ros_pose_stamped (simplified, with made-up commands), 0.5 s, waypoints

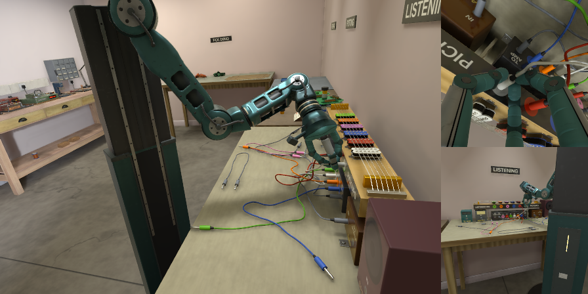R 399 377 153, 33 20 -92, -72 69 -11, 9, tips 0 -19 153, 8 5 151, -9 5 150. Base. Camera 763 -252 505, -77 52 -38, 59 80 -10
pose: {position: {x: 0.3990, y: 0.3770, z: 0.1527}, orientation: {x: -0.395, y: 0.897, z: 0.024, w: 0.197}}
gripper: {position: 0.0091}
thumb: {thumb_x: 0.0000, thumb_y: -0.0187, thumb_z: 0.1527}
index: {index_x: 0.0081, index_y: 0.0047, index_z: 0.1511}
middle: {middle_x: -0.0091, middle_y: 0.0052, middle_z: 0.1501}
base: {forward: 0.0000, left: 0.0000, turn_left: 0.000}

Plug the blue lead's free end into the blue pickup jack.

pose: {position: {x: 0.3750, y: 0.3532, z: 0.2079}, orientation: {x: -0.397, y: 0.895, z: 0.025, w: 0.201}}
gripper: {position: 0.0307}
thumb: {thumb_x: 0.0000, thumb_y: -0.0238, thumb_z: 0.1524}
index: {index_x: 0.0207, index_y: 0.0114, index_z: 0.1526}
middle: {middle_x: -0.0202, middle_y: 0.0111, middle_z: 0.1525}
base: {forward: -0.0002, left: 0.0000, turn_left: 0.000}
